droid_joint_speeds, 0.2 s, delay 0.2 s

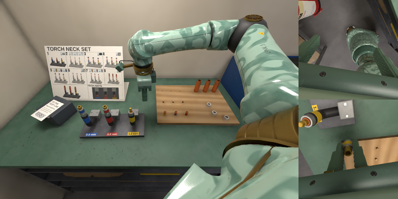R joints 120 58 -111 113 128 -99 27, 463 -284 161, 0 -1 -100, 83 -56 0, 19. L joints 144 65 -109 123 158 -121 98, 383 290 298, 0 0 -100, 0 -100 0, 110. Torso joints 272. Base. Head -40 44. Camera 156 -53 511, 55 -46 -69, -64 -77 0

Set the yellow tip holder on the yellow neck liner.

[0.15, -0.22, 0.14, 0.07, 0.31, -0.18, -0.34, 1.00, 0.11, -0.01, 0.00, -0.03, 0.12, -0.08, 0.03, 0.00, -0.030, 0.000, 0.000, 0.00, 0.00, 0.00]
